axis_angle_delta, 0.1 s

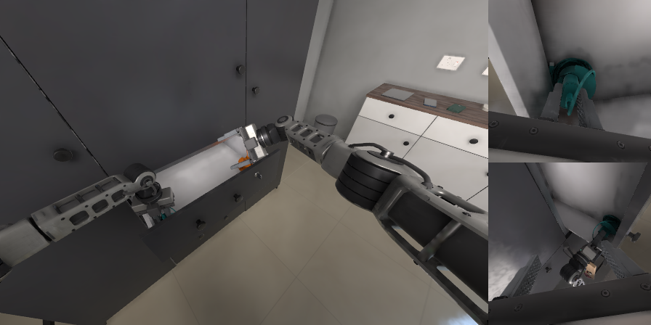R 574 108 256, -10 88 -46, -47 -45 -76, 94. L 413 322 76, 0 0 -100, 42 -91 0, 24. Base. Head 6 42. Camera 123 8 624, 74 7 -67, 10 -100 0

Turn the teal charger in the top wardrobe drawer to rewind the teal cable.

right position: 0.0 0.0 0.0
left position: 0.4 0.3 -0.1; rotation: 0.01 -0.07 -1.00 3.4; gripper: 1.3
base: 0.0 0.0 0.0
head: -0.1 0.0
